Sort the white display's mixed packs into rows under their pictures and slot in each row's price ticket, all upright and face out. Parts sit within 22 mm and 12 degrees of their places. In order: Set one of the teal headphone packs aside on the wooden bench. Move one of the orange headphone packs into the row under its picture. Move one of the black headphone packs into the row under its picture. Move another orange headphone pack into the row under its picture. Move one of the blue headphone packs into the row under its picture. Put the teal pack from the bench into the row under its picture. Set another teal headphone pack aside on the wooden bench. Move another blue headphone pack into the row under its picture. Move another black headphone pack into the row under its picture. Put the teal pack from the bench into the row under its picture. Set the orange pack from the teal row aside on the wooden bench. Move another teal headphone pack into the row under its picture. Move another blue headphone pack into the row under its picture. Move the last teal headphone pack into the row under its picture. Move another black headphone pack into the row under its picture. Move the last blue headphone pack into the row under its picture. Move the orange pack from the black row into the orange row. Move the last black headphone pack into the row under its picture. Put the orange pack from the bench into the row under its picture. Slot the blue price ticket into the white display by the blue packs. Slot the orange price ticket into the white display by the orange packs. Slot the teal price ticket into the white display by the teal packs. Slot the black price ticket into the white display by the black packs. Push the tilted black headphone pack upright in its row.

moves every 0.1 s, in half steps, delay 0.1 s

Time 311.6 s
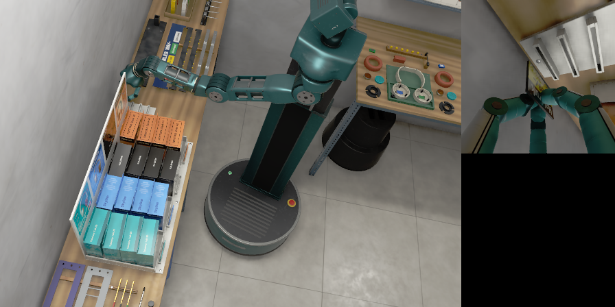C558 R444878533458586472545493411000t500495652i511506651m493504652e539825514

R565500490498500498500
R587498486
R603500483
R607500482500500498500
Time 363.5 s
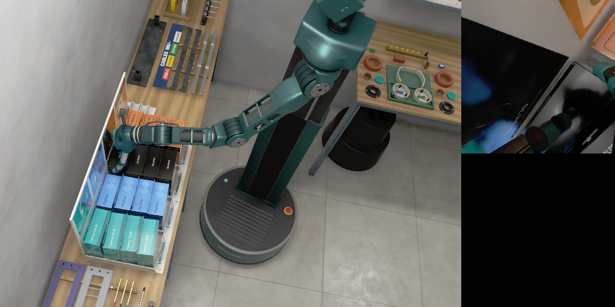C558 R446853455448585508584553488112t500535635i569540652m432539652e554824465

R500520500
R500512502
hold
Ri496497502m503498501
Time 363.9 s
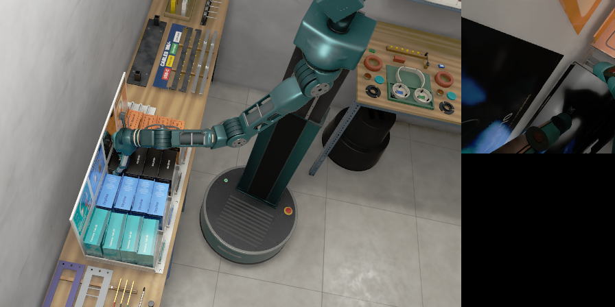C558 R446857455448585508584553488112t500535635i569540652m432539652e554825466

Ri493496502m505497501
Ri497498503m502499502
Rm503498503
hold
Ri499500501m503498502
Ri502501500m501500501
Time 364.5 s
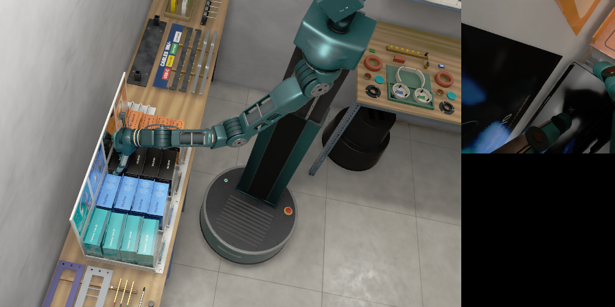C558 R446857455448585508584553487115t500535635i570541653m430540653e554825466

Ri505503498m499501500
hold
Ri501501499m498501498
R500504500
Rm499500499
hold
Ri499500500
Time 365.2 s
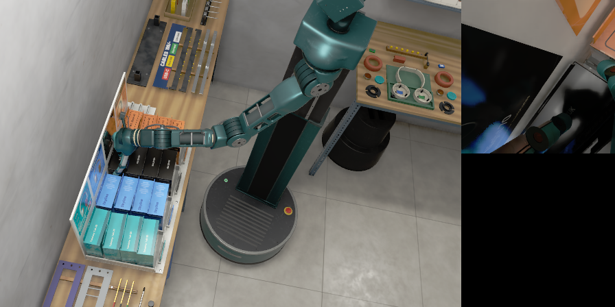C558 R446857455448585508584553487118t500535635i572542652m428542652e554825466

hold
R500500500
R500492500
R500480498
R500470498
R500464500i501500500m500500501
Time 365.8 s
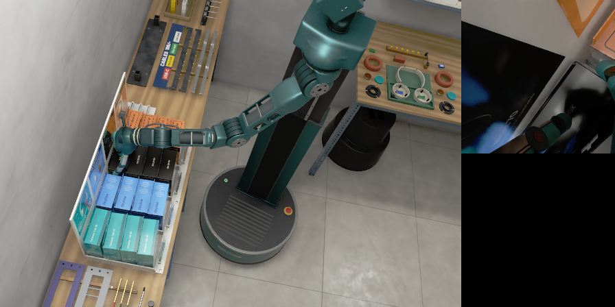C558 R446855455448585508584553487117t500535635i572542652m428541652e554825465

R500452500
R504438500
R516428497m499500500
R533428489
